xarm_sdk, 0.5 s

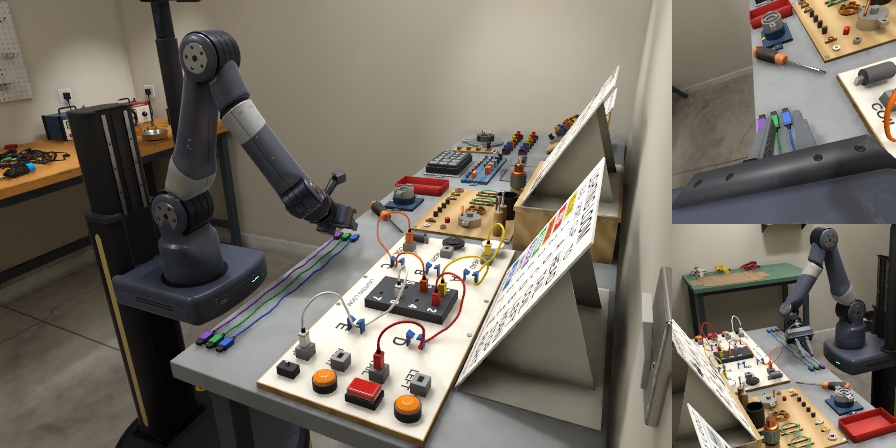R 386 209 56, 2 81 -58, 100 -1 1, 27. Base. Camera 924 -781 511, -46 81 -37, 88 48 -6
arm.set_servo_cartesian([386.5, 209.1, 56.0, 179.2, -54.4, 89.8])
arm.set_gripper_position(211)
base.move(0.0, 0.0, 0.0)

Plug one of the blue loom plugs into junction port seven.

arm.set_servo_cartesian([386.3, 211.4, 46.2, 180.1, -55.2, 88.9])
base.move(0.0, -0.1, 0.0)
